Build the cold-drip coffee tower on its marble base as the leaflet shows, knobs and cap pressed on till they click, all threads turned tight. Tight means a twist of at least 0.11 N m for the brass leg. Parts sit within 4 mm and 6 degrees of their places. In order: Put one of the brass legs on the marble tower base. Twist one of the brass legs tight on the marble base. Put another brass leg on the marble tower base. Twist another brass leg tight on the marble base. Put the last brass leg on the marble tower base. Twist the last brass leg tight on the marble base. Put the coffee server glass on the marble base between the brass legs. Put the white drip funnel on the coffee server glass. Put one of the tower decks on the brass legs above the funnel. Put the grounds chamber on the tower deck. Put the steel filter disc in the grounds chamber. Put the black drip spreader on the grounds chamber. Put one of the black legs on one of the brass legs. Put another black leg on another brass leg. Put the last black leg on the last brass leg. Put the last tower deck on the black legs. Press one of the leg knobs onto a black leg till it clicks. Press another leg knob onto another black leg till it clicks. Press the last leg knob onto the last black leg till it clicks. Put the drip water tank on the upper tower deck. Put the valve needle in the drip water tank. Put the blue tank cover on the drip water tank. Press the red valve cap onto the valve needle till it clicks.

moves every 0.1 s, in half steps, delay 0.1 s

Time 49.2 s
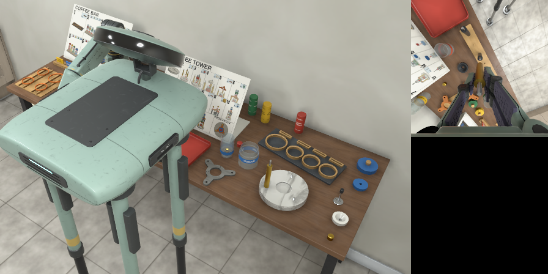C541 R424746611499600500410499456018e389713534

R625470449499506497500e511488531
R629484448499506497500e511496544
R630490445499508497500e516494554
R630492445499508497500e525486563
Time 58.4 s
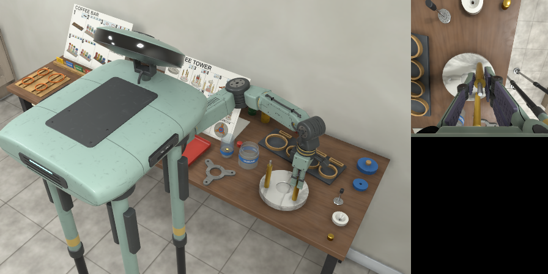C541 R591781509500600499459499409022e538736581

R500500500500382500500e496480501
R500500500500378500500
R500500500500380500500e496478499
R500500500500382500500
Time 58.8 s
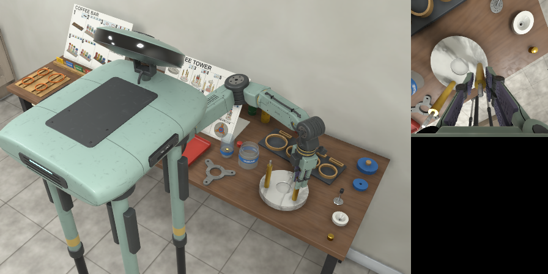C541 R591781509500600500555500416024e537731581

R500498500500382500500e494474500
R500500500499380502500
R500500500499378502500e495472496
R500500500500380500500
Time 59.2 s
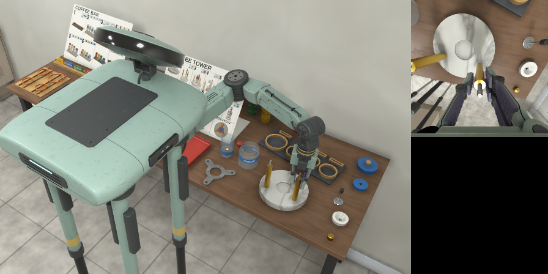C541 R591781509500600500599500489024e536726581

R500498500500378500500e492470497
R500500500500378500500
R500500500500378500500e491468497
R500500500500380500500
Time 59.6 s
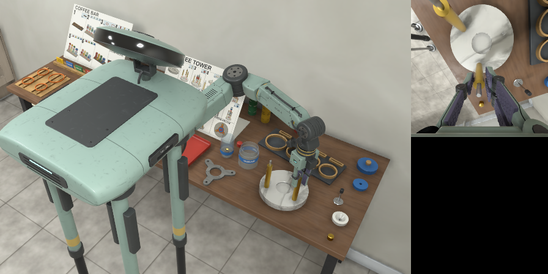C541 R591781509500600500578500563024e535722580

R500500500500382500500
R500500500500382500500e500500500
R500500500500380500500
R500500500498380499500e502506501
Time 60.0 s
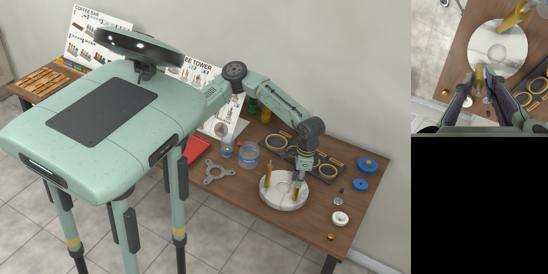C541 R591781509500600500500500600024e534718579

R500500500500380500500
R500500500500380500500e500500500
R501500498500380500500e502506501
R500500500500380500500
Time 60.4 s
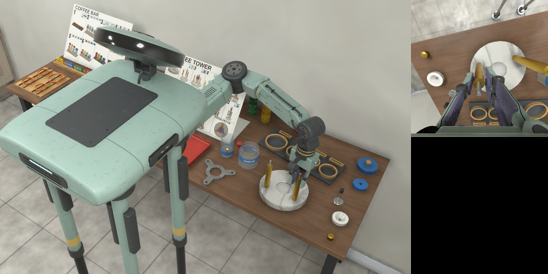C541 R591781509500600500416500554024e534718579

R502500501500396500488
R500500500500480500500e498494499
R500500500500568500500
R500500500500610500500e506528506
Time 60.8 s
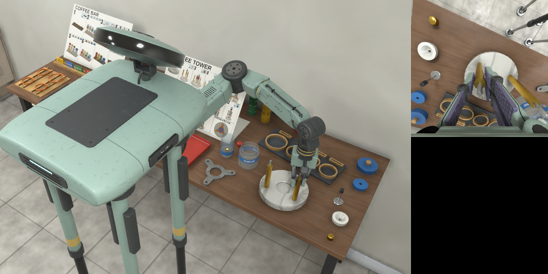C541 R591781509500600500404500527019e534717579

R500500500500622500500
R500500500500622500500e507528504
R499500502500620500500
R499500502500620500500e505526504
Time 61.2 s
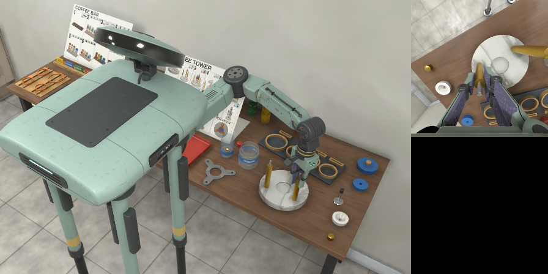C541 R592781509500600500461500592018e536723580

R499500502500618500500
R499500502500620500500e503522503
R499500502500622500500
R499500502500618500500e504520501
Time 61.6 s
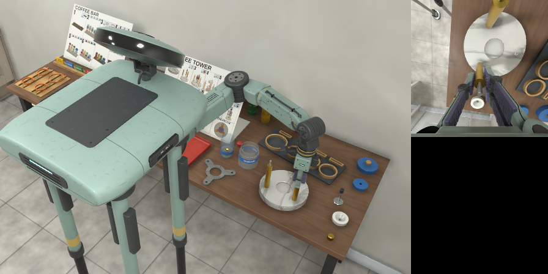C541 R591781509500600500556500583018e537730581

R499500502500620500500
R499500504500620500500e504520499
R499500504501618498500
R501500503501622498500e502514501
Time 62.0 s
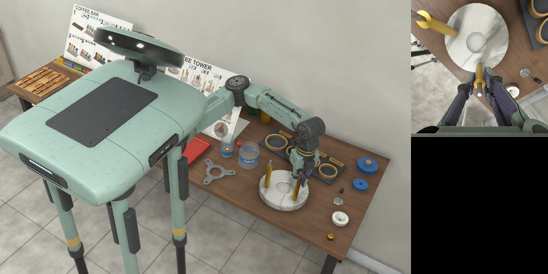C541 R591781509500600499598500519018e538734581

R501500503503618499500
R501500503503620499500e503510499
R501500503500622500500e498486499
R501500503500622500500e495480503
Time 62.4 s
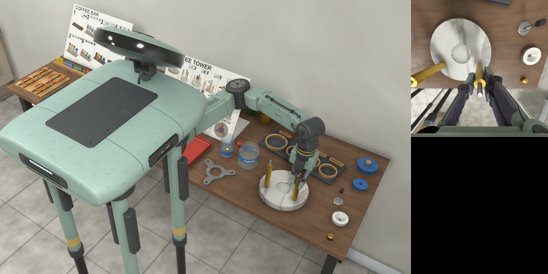C541 R591781509500600500576500435018e539737581

R501500503501618498500
R501500503501618498500e503510499
R501500503501620498500
R501500503500620500500e503512499
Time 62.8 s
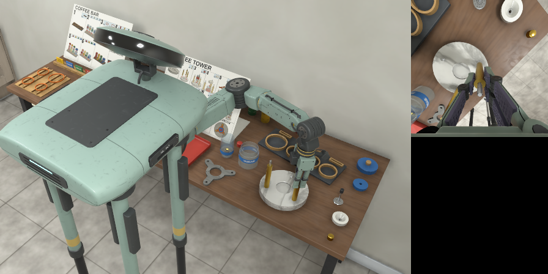C541 R591781509500600500487500401018e539737581

R502500501500612500500
R502500501500570500500
hold
hold
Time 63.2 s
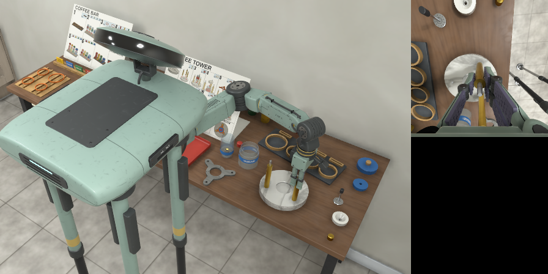C541 R591781509500600500438500422018e539739580

R499500502500500500500
hold
R502500501500492500510
R502500501500450500506e497488501
R500500500500404500500
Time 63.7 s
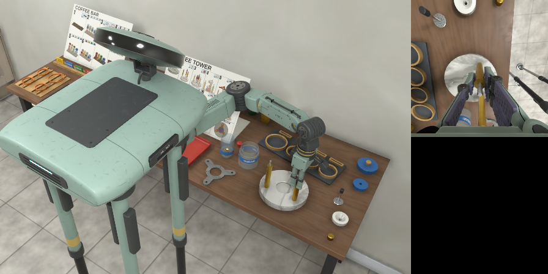C541 R592781509500600500450500414024e539738581

R498500499500382500500e494484504
R500500500500380500500
R500500500500380500500e495480503
R500500500500380500500
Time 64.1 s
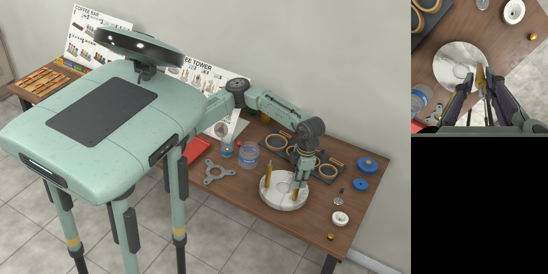C541 R591781509500600500524500403025e538736581

R500500500500380500500e496480501
R500500500500380500500
R498500499500382500500e496482501
R498500499500380500500e493476502
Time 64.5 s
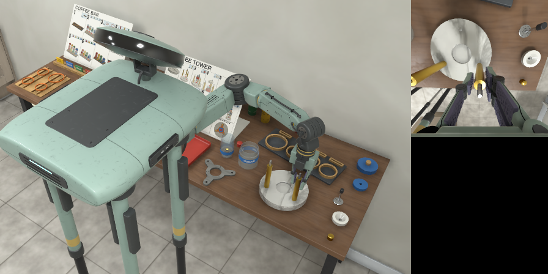C541 R591781509500600500590500457025e537732581

R500500500500378500500
R500500500499378502500e494476500
R500498500498380499500
R502498501500380500500e492472499
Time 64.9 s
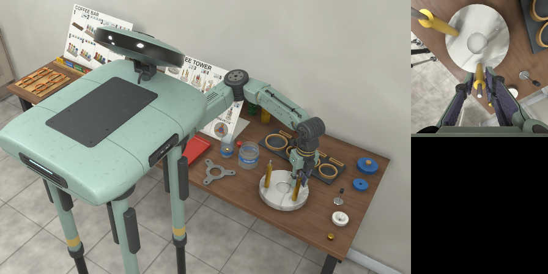C541 R591781509500600500590500544025e536727581

R500500500500380500500
R501500498500380500500e492472497
R500500500500380500500
R500500500500382500500e491468495
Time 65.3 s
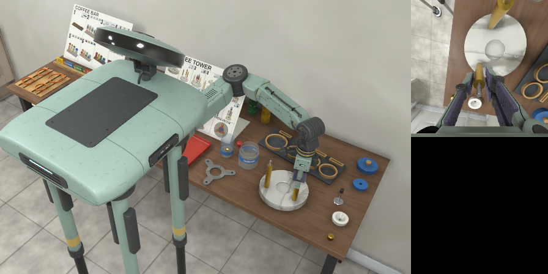C541 R591781509500600500511500599025e535720580

R500500500500380500500e495480496
R500498500500378500500e497496501
R502500501498380499500
R502500501498380499500e502506501
